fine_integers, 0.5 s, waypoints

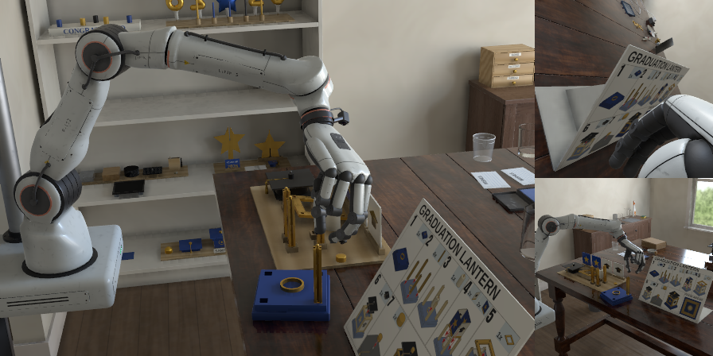R 636 -314 204, -30 -18 -94, 55 -84 -1, 29, tips 24 41 177, 34 91 178, 9 92 178, -14 57 94, -30 55 85. Base. Camera 405 -1478 778, 9 93 -37, 99 -12 -4
63621,-31425,20413,28814,8619,-5222,2851,2364,4145,17701,3414,9098,17841,921,9155,17831,-1395,5710,9365,-3046,5515,8456,0,0,0

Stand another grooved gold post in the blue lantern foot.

65469,-13448,20150,27620,10868,-1046,3324,2158,3871,17649,3414,9398,17841,921,9405,17831,-1401,5711,9360,-2970,5528,8408,-3,8,1
